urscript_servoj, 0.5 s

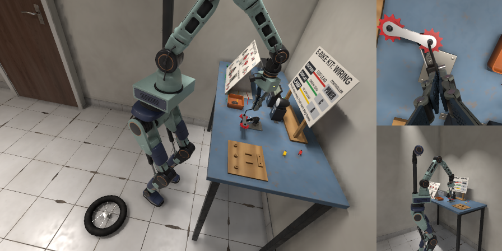R joints -13 26 11 109 -4 46 -28, 455 183 128, -1 4 -100, -81 59 3, 3. Torso joints 380. Base. Camera 494 -709 662, -31 68 -66, 86 50 11
servoj([-0.2209, 0.4473, 0.1982, 1.8958, -0.0659, 0.7991, -0.4962])
rq_move(250)
set_torso([0.380])
set_base([0.000, 0.000, 0.0000])

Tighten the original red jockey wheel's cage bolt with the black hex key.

servoj([-0.3098, 0.4339, -0.0292, 1.9114, 0.0365, 0.7562, 0.2133])
rq_move(255)
set_base([0.000, 0.000, 0.0001])
